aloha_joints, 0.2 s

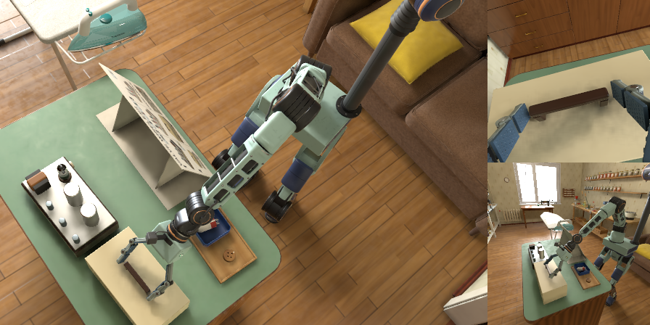R joints -19 47 -21 87 -119 -2 -41, 795 15 125, 73 -10 -67, -14 -99 -1, 120. Torso joints 301. Camera 986 271 1511, -43 -17 -89, -63 76 16
[-0.325, 0.825, -0.371, 1.521, -2.085, -0.043, -0.715, 0.87, 0.301]

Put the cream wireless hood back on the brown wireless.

[-0.324, 0.825, -0.371, 1.521, -2.085, -0.043, -0.716, 0.66, 0.301]
